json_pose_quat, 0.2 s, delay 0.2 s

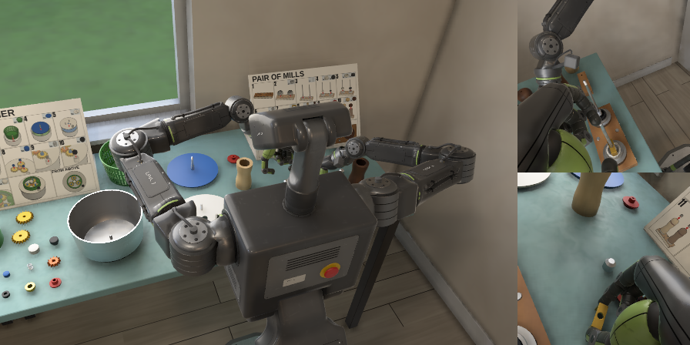R 401 -265 20, -16 21 -96, 79 61 0, 13, tips 15 27 124, 15 67 125, 6 44 70, -10 40 62, -21 39 56. L 302 -97 218, -38 1 -92, 3 100 0, 24, tips 17 -19 107, 17 -74 108, 7 -44 74, -10 -41 66, -21 -39 60. Base. Camera -544 342 1079, 68 -30 -67, -35 -94 6
{"right": {"position": [0.401, -0.265, 0.020], "rotation": [0.121, -0.437, -0.889, -0.058], "gripper": 0.013, "thumb": [0.015, 0.027, 0.124], "index": [0.015, 0.067, 0.125], "middle": [0.006, 0.044, 0.070], "ring": [-0.010, 0.040, 0.062], "little": [-0.021, 0.039, 0.056]}, "left": {"position": [0.302, -0.097, 0.218], "rotation": [0.194, -0.012, -0.981, -0.005], "gripper": 0.024, "thumb": [0.017, -0.019, 0.107], "index": [0.017, -0.074, 0.108], "middle": [0.007, -0.044, 0.074], "ring": [-0.010, -0.041, 0.066], "little": [-0.021, -0.039, 0.060]}, "base": [0.000, 0.000, 0.000]}

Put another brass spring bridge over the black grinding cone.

{"right": {"position": [0.400, -0.265, 0.026], "rotation": [0.121, -0.433, -0.891, -0.057], "gripper": 0.000, "thumb": [0.016, 0.038, 0.122], "index": [0.016, 0.055, 0.122], "middle": [0.007, 0.044, 0.066], "ring": [-0.009, 0.040, 0.058], "little": [-0.021, 0.039, 0.053]}, "left": {"middle": [0.007, -0.043, 0.073]}}
